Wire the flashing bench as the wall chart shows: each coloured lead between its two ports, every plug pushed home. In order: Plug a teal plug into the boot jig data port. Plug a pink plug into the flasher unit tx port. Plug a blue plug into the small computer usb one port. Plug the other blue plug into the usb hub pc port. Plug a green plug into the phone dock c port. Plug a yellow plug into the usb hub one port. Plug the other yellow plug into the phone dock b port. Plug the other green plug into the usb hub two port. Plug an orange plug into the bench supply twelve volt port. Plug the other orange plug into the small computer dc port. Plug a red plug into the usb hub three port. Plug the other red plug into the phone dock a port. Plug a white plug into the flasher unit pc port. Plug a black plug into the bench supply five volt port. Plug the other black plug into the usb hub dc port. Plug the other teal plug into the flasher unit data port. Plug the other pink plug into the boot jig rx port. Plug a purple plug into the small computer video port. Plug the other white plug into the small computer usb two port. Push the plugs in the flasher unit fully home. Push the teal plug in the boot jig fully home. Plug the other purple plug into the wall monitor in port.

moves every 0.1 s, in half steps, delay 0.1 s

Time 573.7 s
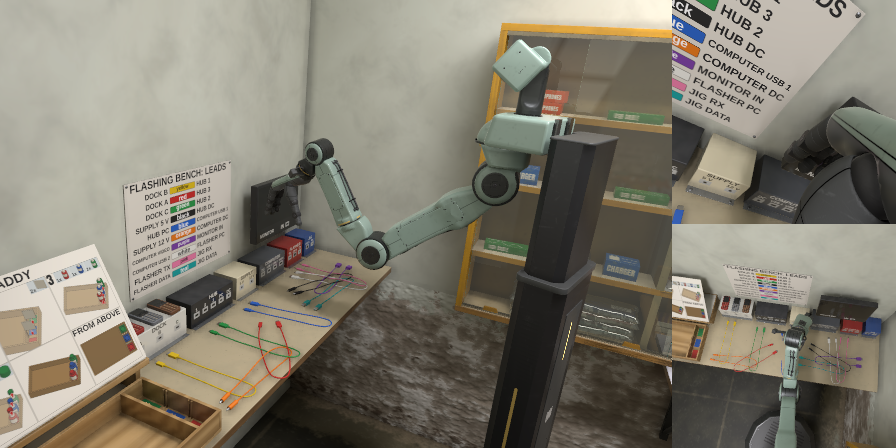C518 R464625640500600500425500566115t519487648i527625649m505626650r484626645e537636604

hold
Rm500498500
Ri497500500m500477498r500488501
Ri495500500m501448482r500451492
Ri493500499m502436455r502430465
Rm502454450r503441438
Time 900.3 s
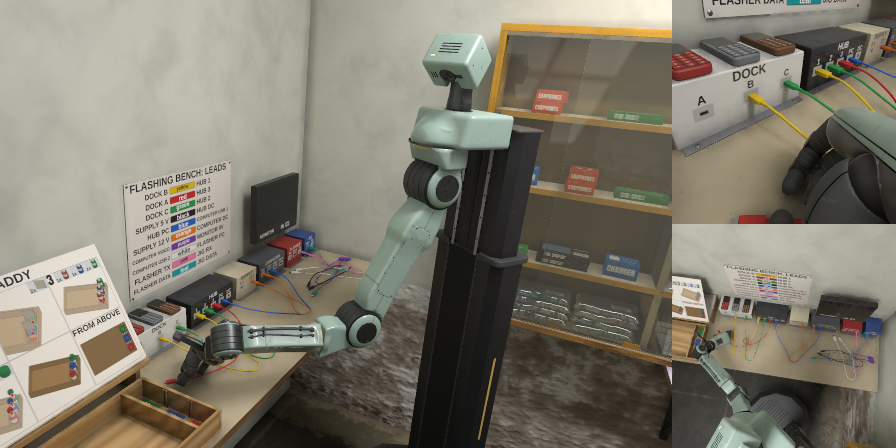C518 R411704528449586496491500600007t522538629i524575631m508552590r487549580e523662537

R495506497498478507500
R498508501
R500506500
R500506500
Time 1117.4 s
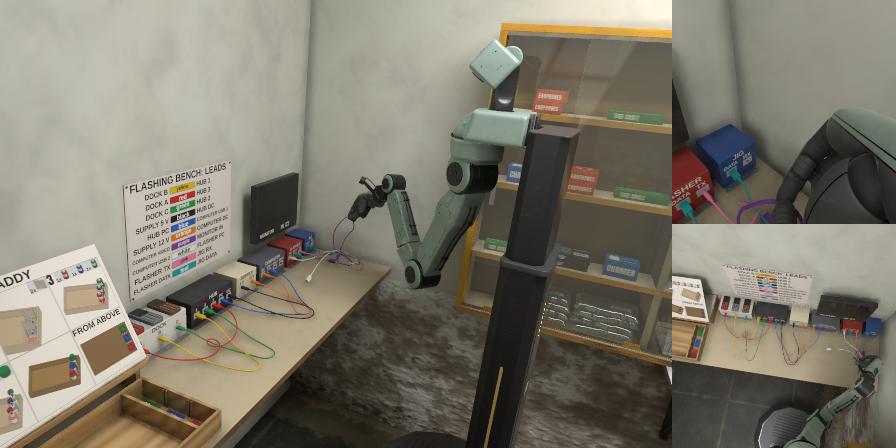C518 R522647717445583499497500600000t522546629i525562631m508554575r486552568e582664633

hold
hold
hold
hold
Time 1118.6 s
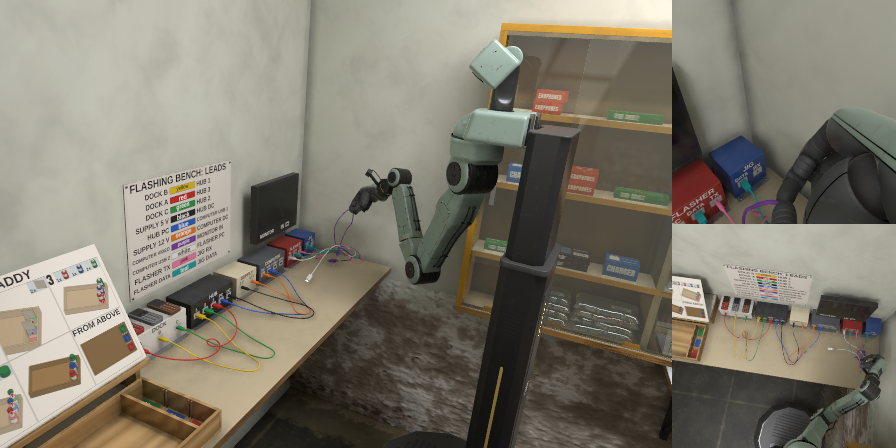C518 R523639717439579496494500600000t522546629i525562631m508554575r486552568e583662637

R507410502499498523500
R505410503499500523500
R502410499499500523500
R504410499499500523500
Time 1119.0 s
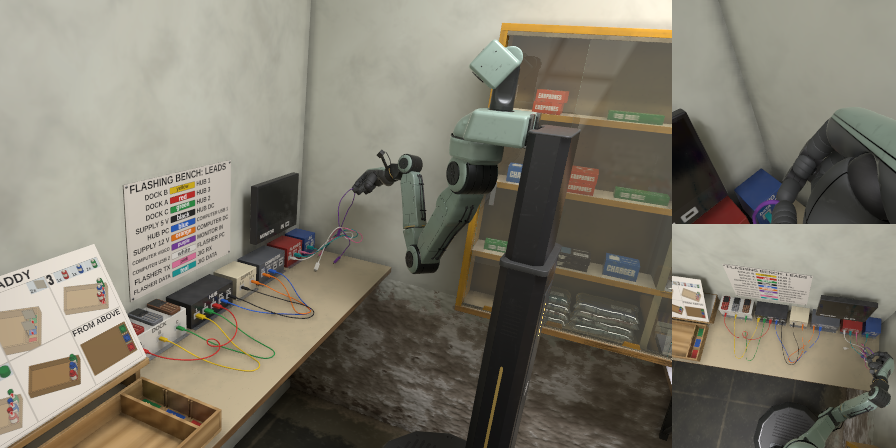C518 R523619718426567494493500600000t522546629i525562631m508554575r486552568e583657647

R504412499499500523500
R502412499499500523500
R502416499500498521500
R502448499500498513500
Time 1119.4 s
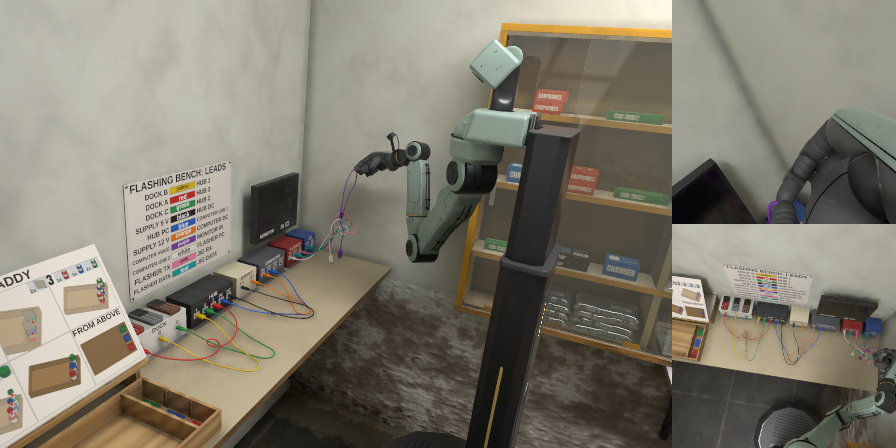C518 R524599718416553494493500600000t522546629i525562631m508554575r486552568e584650657

hold
hold
hold
R499498498
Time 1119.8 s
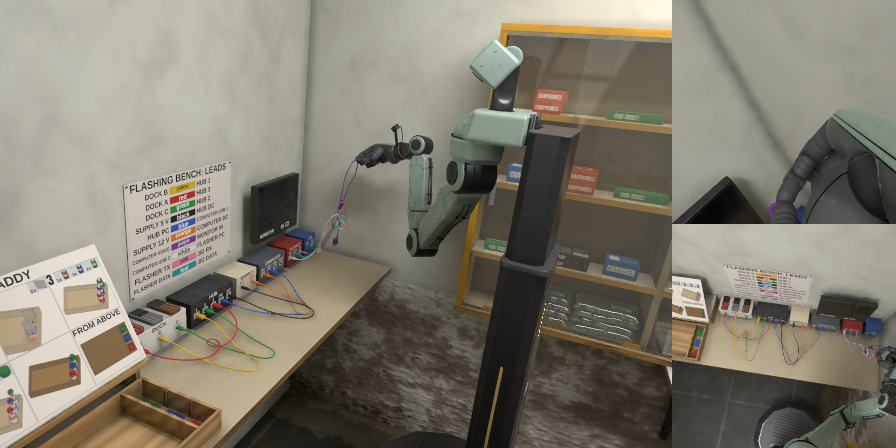C518 R524592718413549493492500600000t522546629i525562631m508554575r486552568e585648660

hold
hold
R500500500
hold
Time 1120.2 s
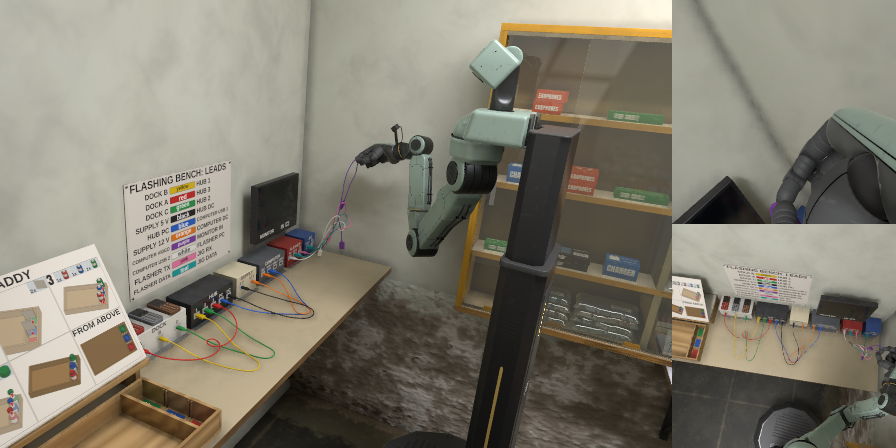C518 R524592718413549493492500600000t522546629i525562631m508554575r486552568e585648660

hold
hold
hold
hold
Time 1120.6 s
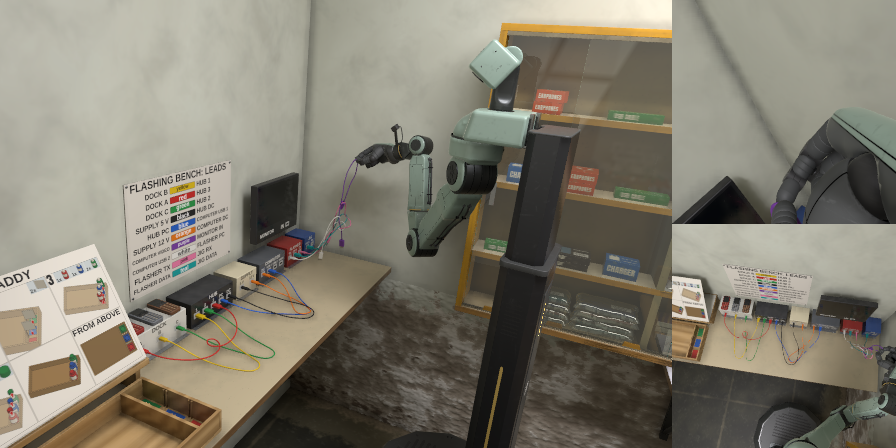C518 R523592718413549493492500600000t522546629i525562631m508554575r486552568e585648660

hold
hold
hold
hold
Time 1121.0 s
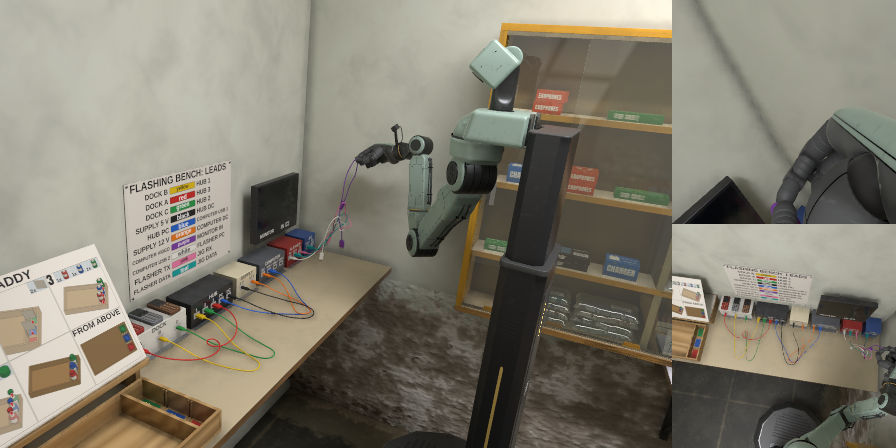C518 R523592718413549493492500600000t522546629i525562631m508554575r486552568e585648660

hold
hold
hold
hold
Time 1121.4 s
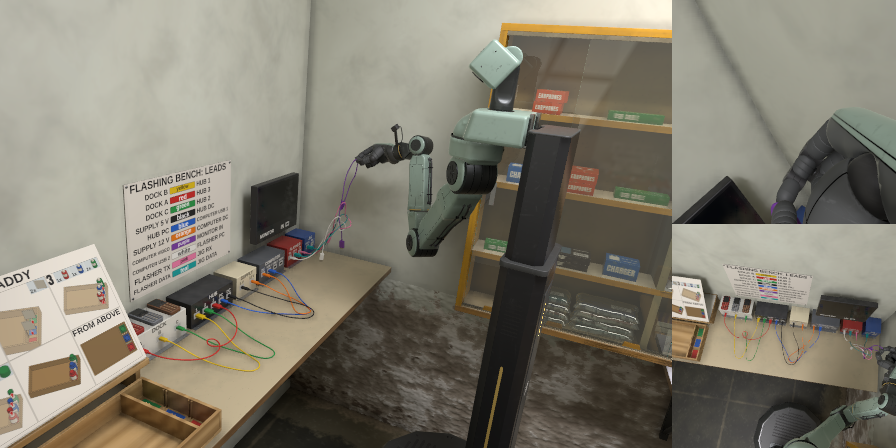C518 R523592718413549493492500600000t522546629i525562631m508554575r486552568e585648660

R500480500500500506500
R502462499499500511500
R502454499499500511500
R502450499499500511500
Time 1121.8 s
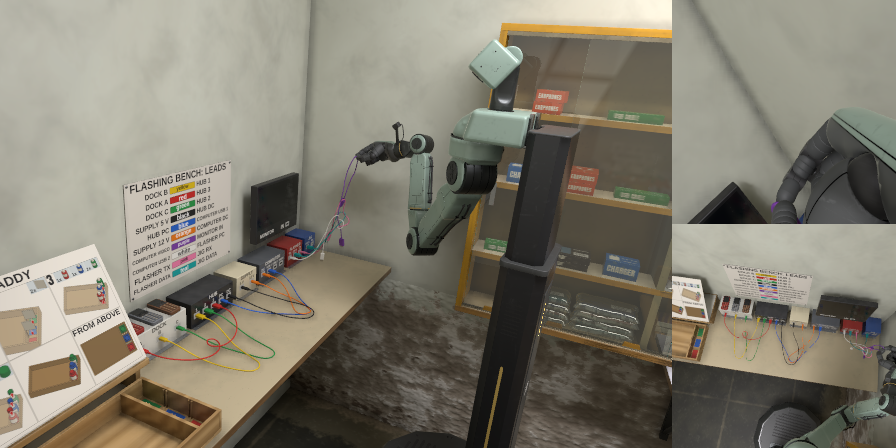C518 R523588718411545493492500600000t522546629i525562631m508554575r486552568e585646662

R501434498500500515500
R502426499501500516500
R502448499
hold
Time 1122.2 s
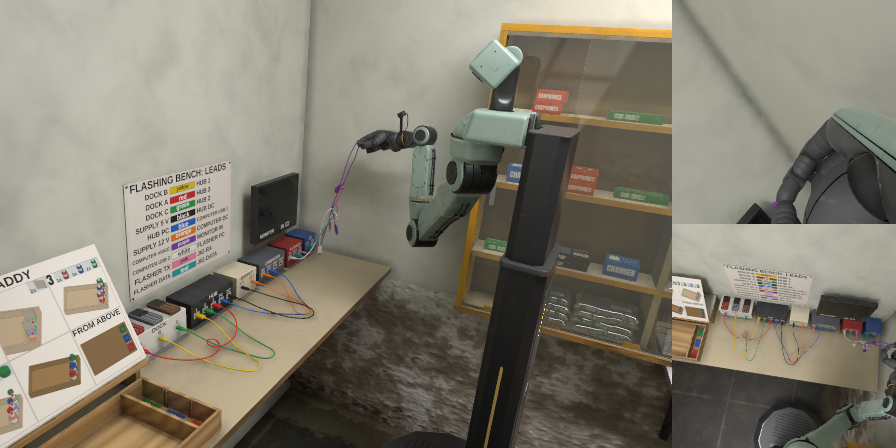C518 R523574718407536493492500600000t522546629i525562631m508554575r486552568e585640668

hold
hold
hold
hold
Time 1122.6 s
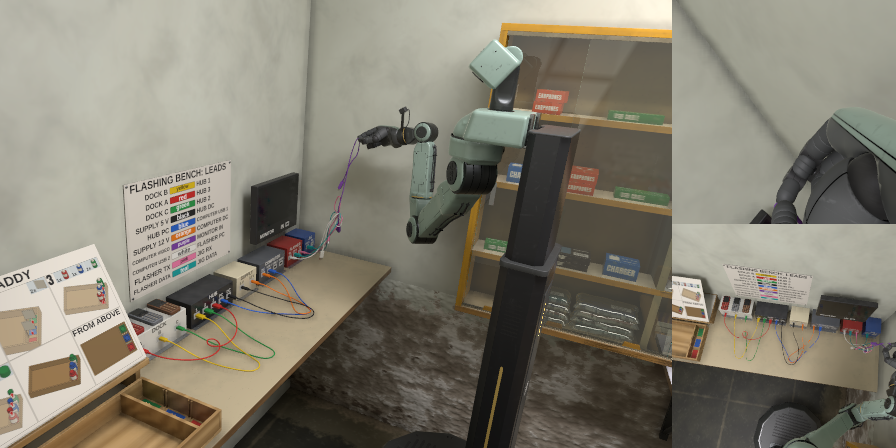C518 R523572718407535493492500600000t522546629i525562631m508554575r486552568e585639669

hold
hold
hold
hold
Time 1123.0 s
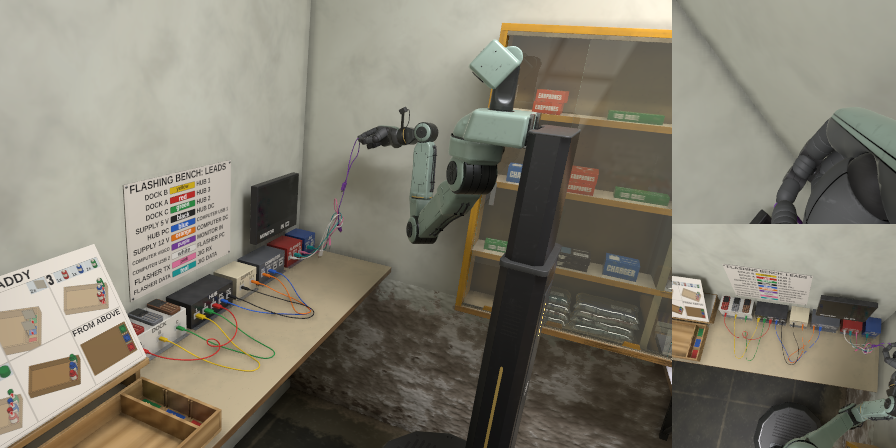C518 R524572718407535493492500600000t522546629i525562631m508554575r486552568e585639669

hold
hold
hold
hold
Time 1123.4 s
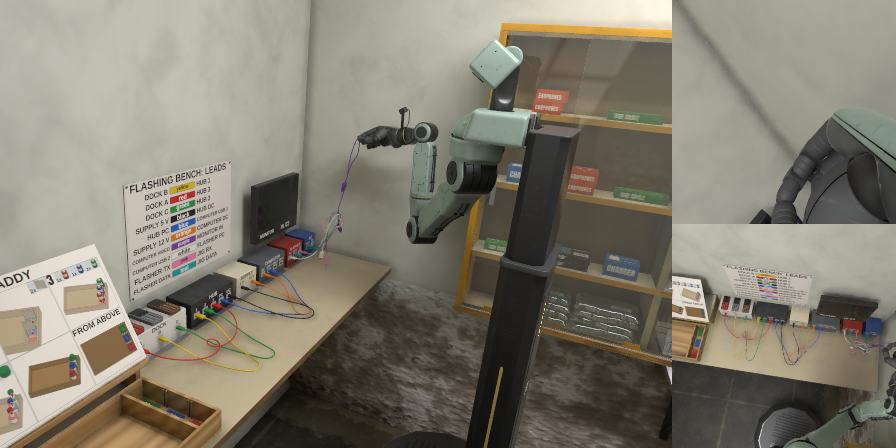C518 R524572718407535493492500600000t522546629i525562631m508554575r486552568e585639669

hold
hold
hold
hold
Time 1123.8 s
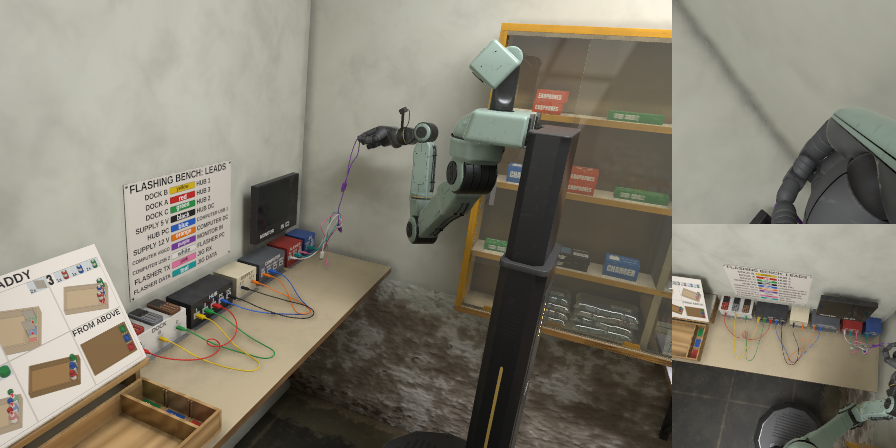C518 R524572718407535493492500600000t522546629i525562631m508554575r486552568e585639669

hold
hold
hold
hold
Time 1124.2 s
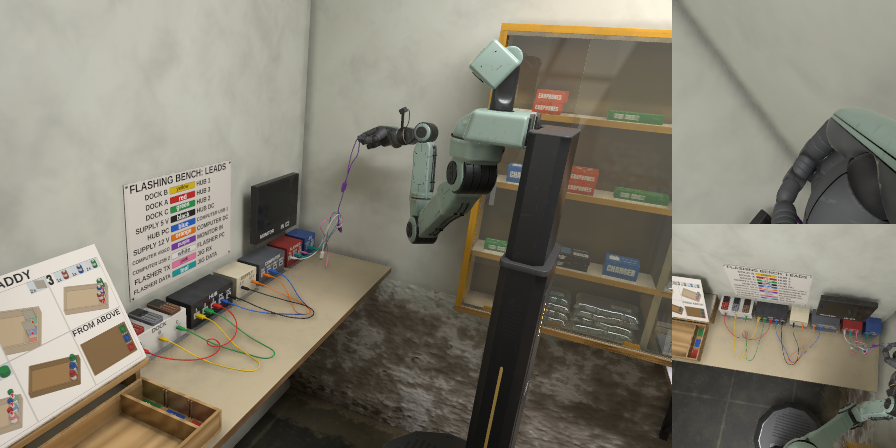C518 R524572718407535493492500600000t522546629i525562631m508554575r486552568e585639669

hold
R479496485499500502500
R457492469499500504500
R447490464
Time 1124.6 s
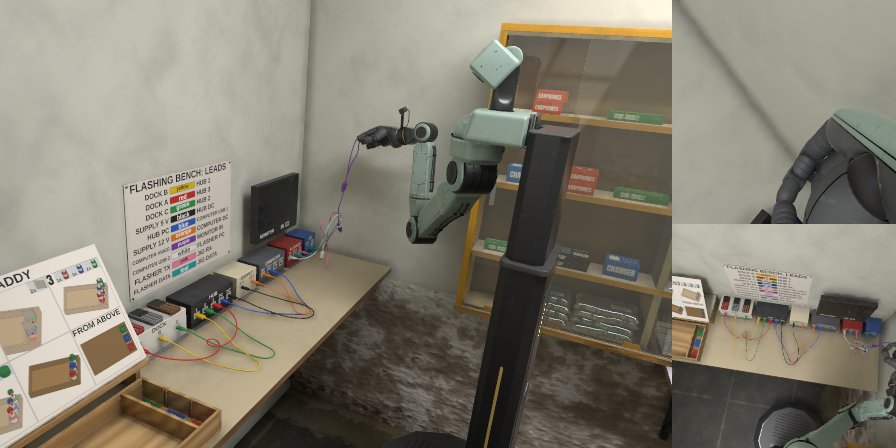C518 R522572717406534492492500600000t522546629i525562631m508554575r486552568e584639669

R445490464501500502500
R448488465499500504500
R450484467500500506500
R453480468500500508500
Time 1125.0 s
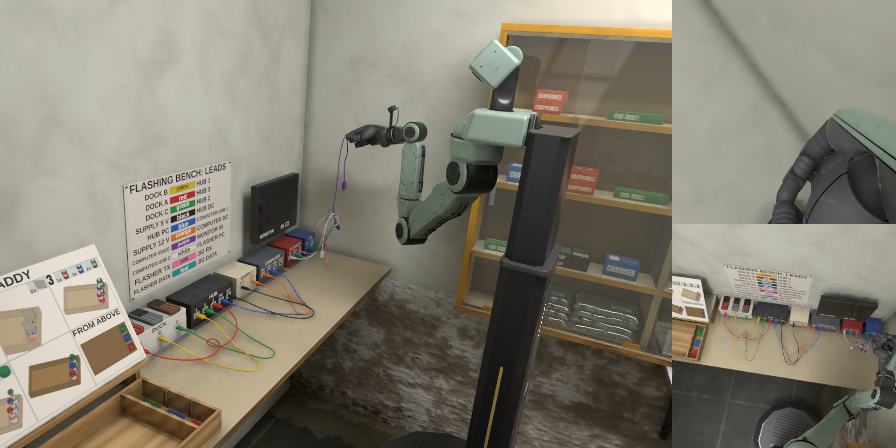C518 R510569708405532492492500600000t522546629i525562631m508554575r486552568e574639666

R453476468501500510500
R453470470498500509500
R456466471500500506500
R457464473
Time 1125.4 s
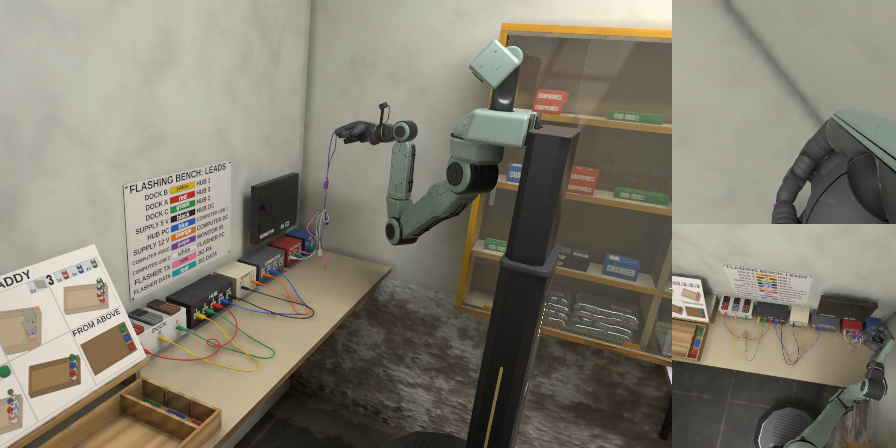C518 R500564701404526492492500600000t522546629i525562631m508554575r486552568e565638664

R462464476
R476476484
hold
Rt501506497
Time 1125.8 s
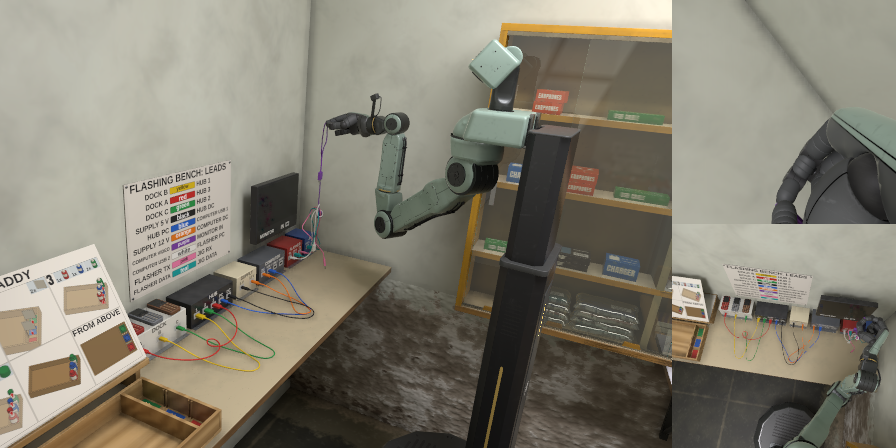C518 R492557696403525493492500600000t522546629i525562631m508554575r486552568e556633664

hold
hold
hold
R499500498
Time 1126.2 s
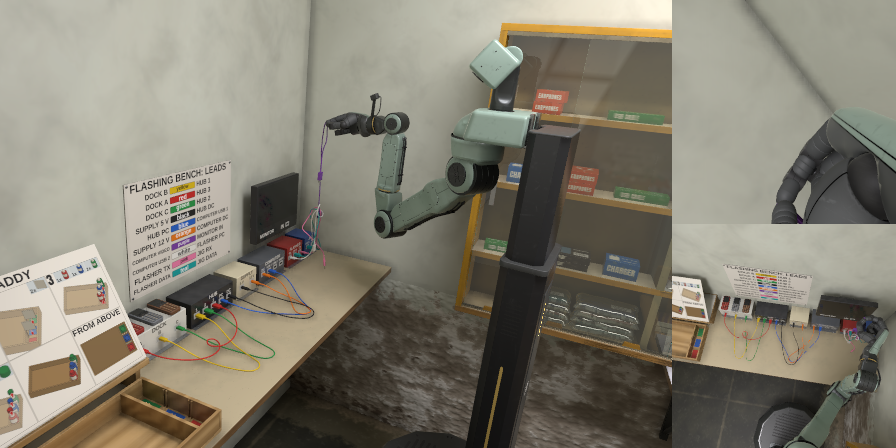C518 R493557696403524492492500600000t522546629i525562631m508554575r486552568e556633664

R499498498
hold
hold
hold
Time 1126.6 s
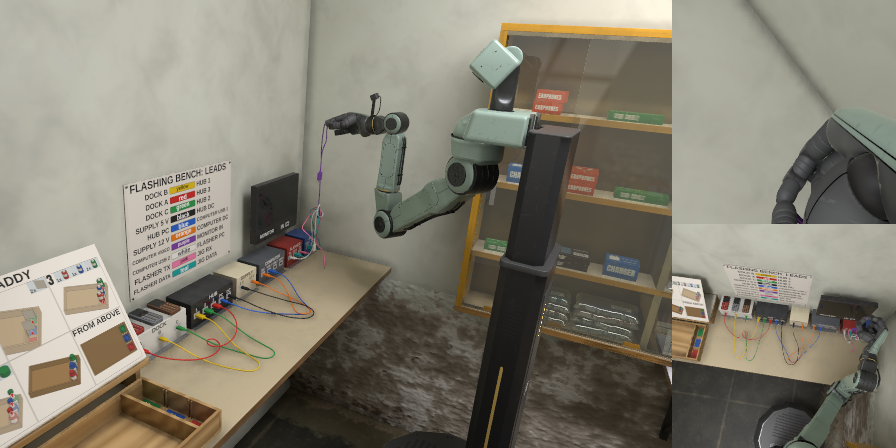C518 R492557696403524492492500600000t522546629i525562631m508554575r486552568e555633664

hold
hold
R501484498498500509500
R503468497498500515500
